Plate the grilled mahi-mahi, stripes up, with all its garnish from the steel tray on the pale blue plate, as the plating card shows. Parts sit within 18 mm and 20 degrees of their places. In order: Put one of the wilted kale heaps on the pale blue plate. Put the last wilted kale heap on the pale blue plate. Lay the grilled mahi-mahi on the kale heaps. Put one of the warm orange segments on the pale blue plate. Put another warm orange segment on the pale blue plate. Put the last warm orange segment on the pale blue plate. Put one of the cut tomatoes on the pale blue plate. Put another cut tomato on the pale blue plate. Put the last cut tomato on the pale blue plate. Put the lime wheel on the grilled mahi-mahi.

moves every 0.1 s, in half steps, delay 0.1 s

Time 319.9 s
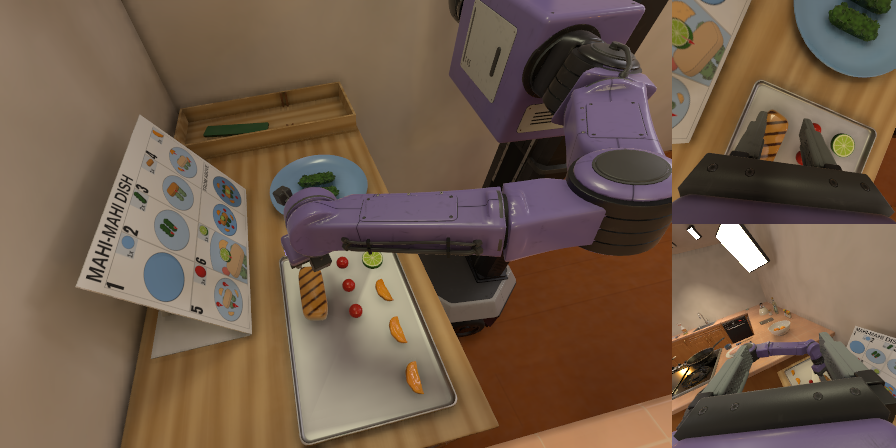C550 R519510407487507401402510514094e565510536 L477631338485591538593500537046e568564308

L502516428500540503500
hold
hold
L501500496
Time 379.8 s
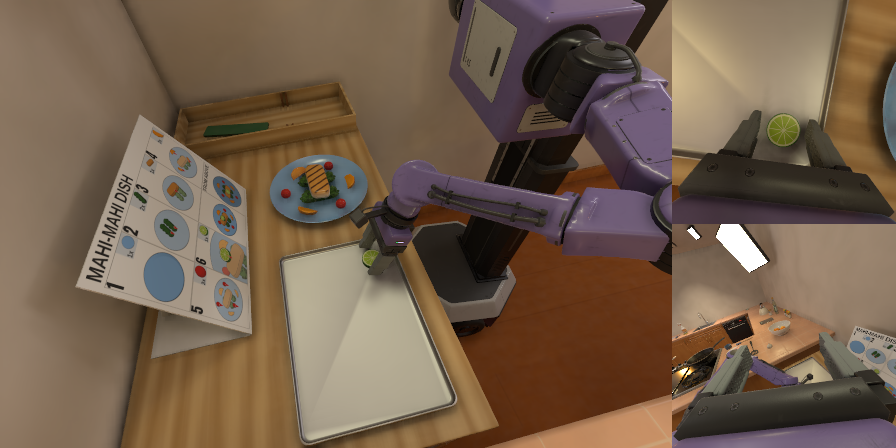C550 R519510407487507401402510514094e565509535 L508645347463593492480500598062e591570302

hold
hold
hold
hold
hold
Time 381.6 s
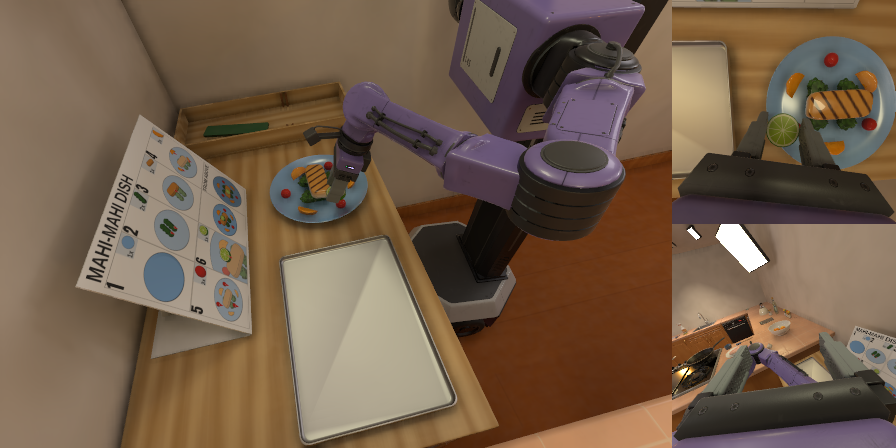C550 R519510407487507401402510514094e565509535 L488627385463593501503500600044e557565314

L436514624502520501500e408512592
L447518605502516501500e426516583
L465516571e453518555
hold
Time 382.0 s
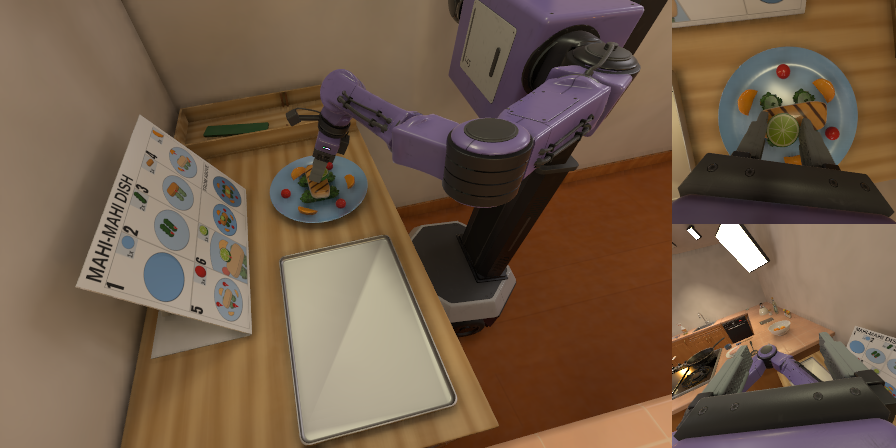C550 R518510407487507401402510514094e565510535 L478629404463593505513500599044e542566328

hold
hold
hold
hold
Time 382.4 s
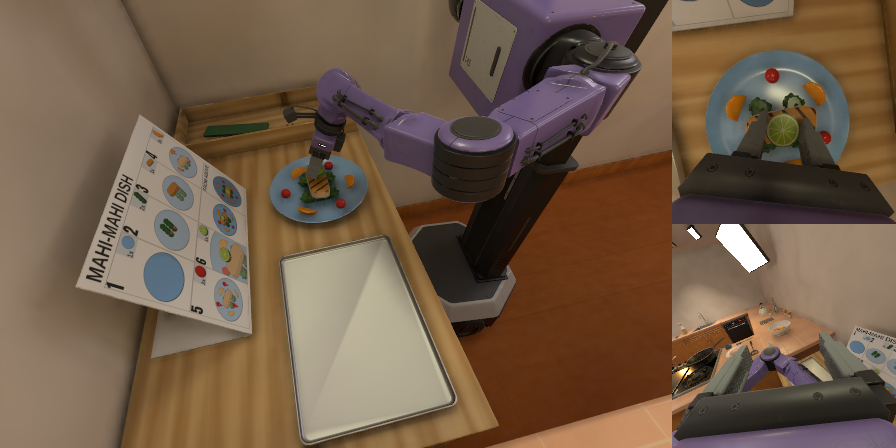C550 R519510407487507401402510514094e565509535 L477629407463593506514500599044e539567332

L498518499499500502500
L498532499
L500534500
hold
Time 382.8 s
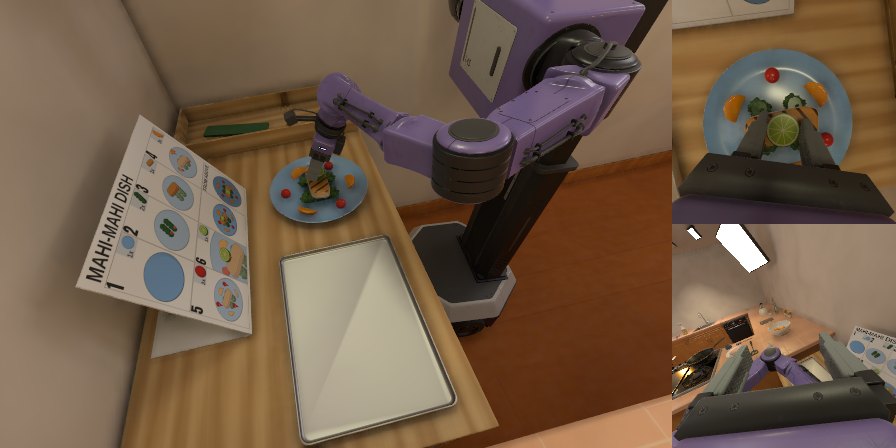C550 R519510407487507401402510514094e565509535 L476632407462593505514500599044e539568332

hold
L500502500
hold
hold
L500500500500500500510
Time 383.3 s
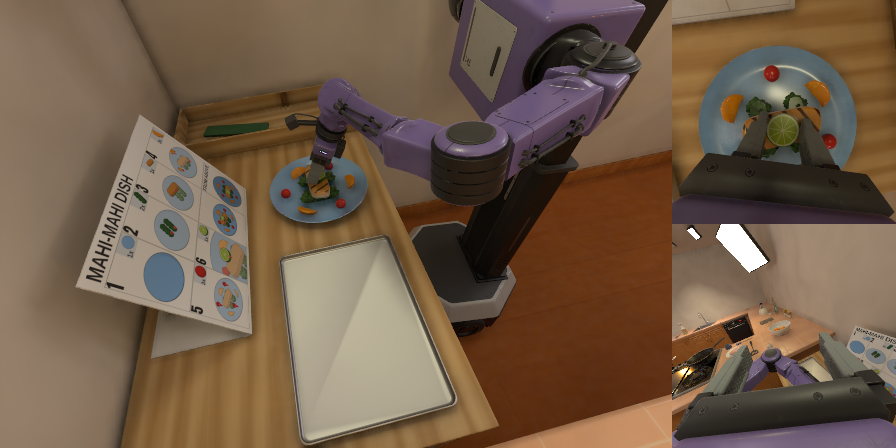C550 R519510407487507401402510514094e565509535 L476634407462592505514500599044e538569332

hold
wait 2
L500494500
L500472500
L501446498
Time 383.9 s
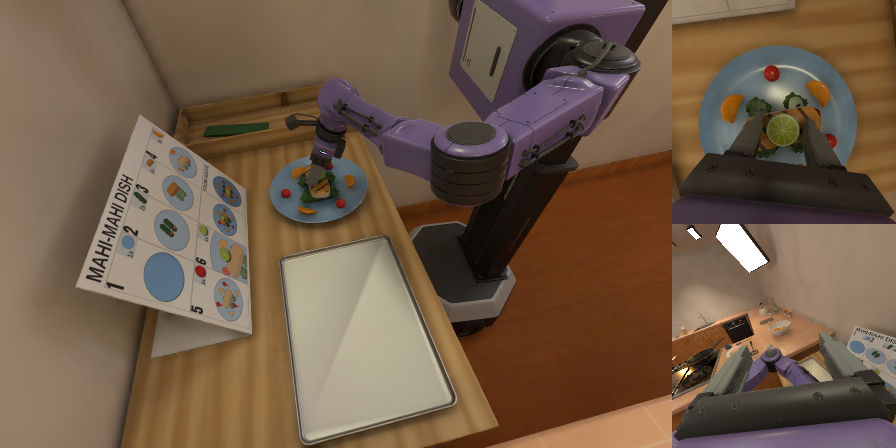C550 R519510407487507401402510514094e565509535 L476634407462592505514500599054e538569332

L512418496
L527402493
L548398488
L564404482
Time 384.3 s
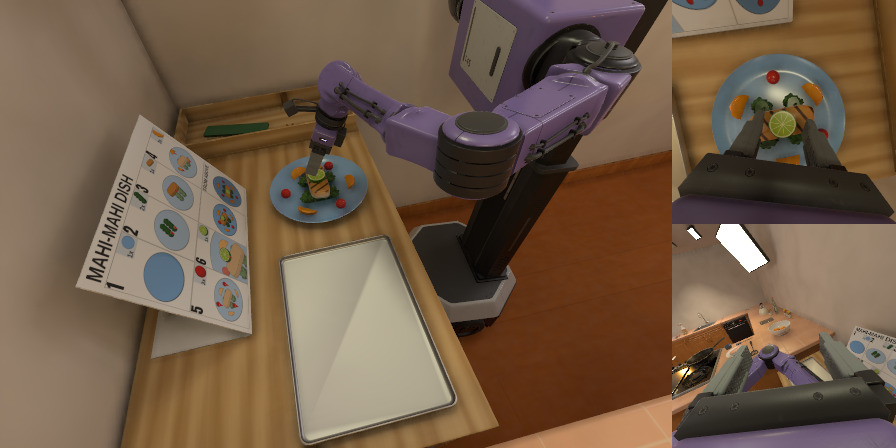C550 R518510407487507401402510514094e565509535 L478624407462592505514500599054e540564331

L570422481
L567442482
L548464488
hold
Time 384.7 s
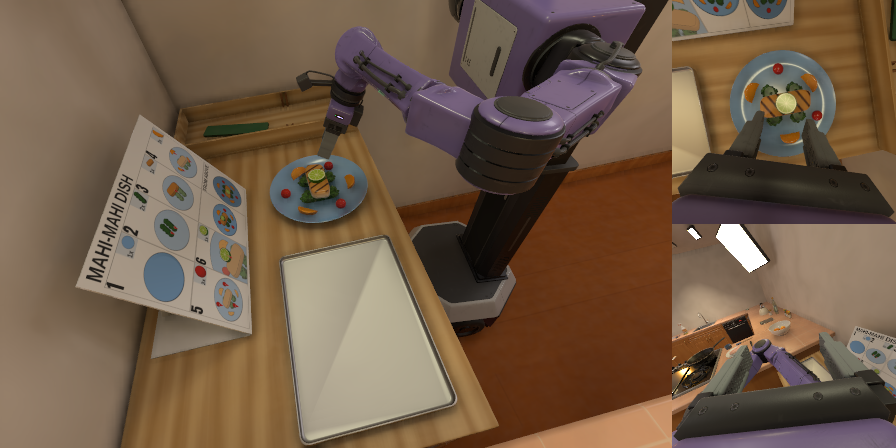C550 R519510407487507401402510514094e565509536 L488610404462592505514500599054e545557325

hold
hold
hold
hold
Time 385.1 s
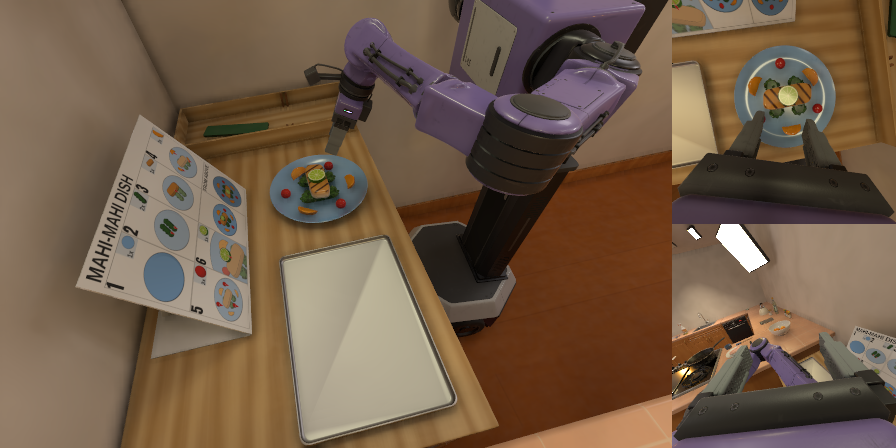C550 R519510407487507401402510514094e565509535 L491608403462592505514500599054e547556324

hold
hold
hold
hold
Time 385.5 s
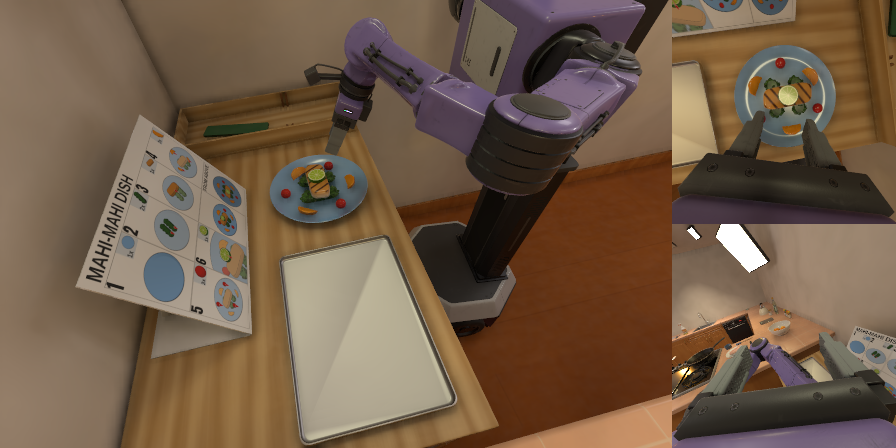C550 R519510407487507401402510514094e565509535 L491608403462592505514500599054e547556324

hold
hold
hold
hold
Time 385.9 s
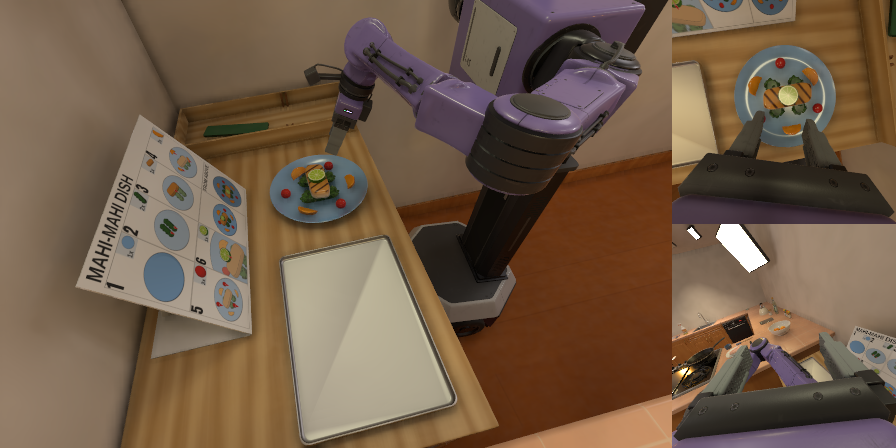C550 R519510407487507401402510514094e565509535 L491608403462592505514500599054e547556324

done
